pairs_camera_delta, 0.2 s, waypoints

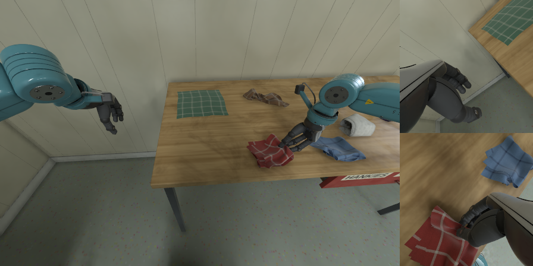R 291 46 500, -62 58 52, 78 40 48, 0, tips 17 42 123, 23 56 125, 4 56 125. L -260 -29 446, 1 71 70, 15 69 -70, 43, tips 15 -18 125, 22 -76 125, 4 -76 126. Base. Head 0 45. Camera 1227, 0 -71 -71

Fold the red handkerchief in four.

R: position x=+14 y=+4 z=+6 rotation rx=+0.0 ry=-0.4 rz=+0.4 grip=+1 thumb thumb_x=+3 thumb_y=+32 thumb_z=-18 index index_x=-4 index_y=-22 index_z=-11 middle middle_x=+1 middle_y=-11 middle_z=-5 | L: position x=+0 y=+0 z=+0 grip=+1 thumb thumb_x=+0 thumb_y=+0 thumb_z=+0 index index_x=+0 index_y=+1 index_z=+0 middle middle_x=+0 middle_y=+0 middle_z=+0 | base forward=+0 left=+0 turn_left=+0.0
